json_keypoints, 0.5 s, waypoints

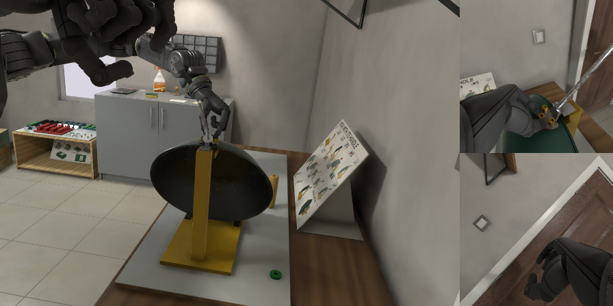R 602 -278 510, 64 0 -77, 77 0 64, 11, tips 14 23 91, 14 56 92, 5 36 62, -8 34 55, -17 33 50. L 565 217 312, -2 -52 -85, -100 2 2, 0, tips 13 -30 104, 14 -49 106, 5 -37 58, -8 -34 52, -17 -33 47. Base. Camera 701 -531 538, -11 94 -33, 99 15 8
{"right": {"points": [525.0, -277.5, 601.9, 589.9, -278.0, 499.8, 613.6, -278.0, 519.4], "thumb": [14.3, 22.9, 90.9], "index": [14.4, 56.1, 92.0], "middle": [5.0, 36.2, 62.2], "ring": [-7.9, 33.6, 55.3], "little": [-17.4, 33.2, 50.4]}, "left": {"points": [567.8, 279.4, 414.5, 555.0, 216.9, 312.3, 575.0, 216.6, 312.0], "thumb": [12.7, -30.4, 104.1], "index": [14.2, -48.7, 105.9], "middle": [5.1, -36.9, 58.2], "ring": [-8.3, -33.6, 52.3], "little": [-17.5, -33.2, 47.2]}, "base": [0.0, 0.0, 0.000]}

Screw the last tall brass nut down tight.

{"right": {"points": [525.8, -277.8, 601.6, 590.6, -278.2, 499.4, 614.3, -278.2, 519.1], "thumb": [14.2, 23.1, 90.8], "index": [15.0, 55.3, 92.0], "middle": [5.0, 36.3, 62.3], "ring": [-8.0, 33.6, 54.9], "little": [-17.7, 33.2, 49.8]}, "left": {"points": [595.1, 272.7, 414.0, 558.8, 219.2, 312.4, 576.9, 210.7, 312.4], "thumb": [12.6, -36.5, 102.0], "index": [15.3, -38.9, 102.5], "middle": [5.1, -36.9, 55.1], "ring": [-8.2, -33.6, 49.0], "little": [-17.5, -33.3, 44.1]}, "base": [-0.1, 0.0, 0.000]}
